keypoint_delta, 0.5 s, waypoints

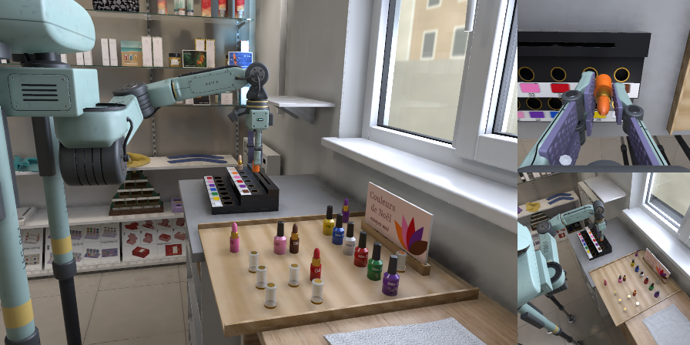R -3 250 1124, 0 100 -1, 22 -1 -98, 19. Base. Camera 402, 1 25 97, 100 -2 0

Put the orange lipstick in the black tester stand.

R457514660501499496499500506 B500500500
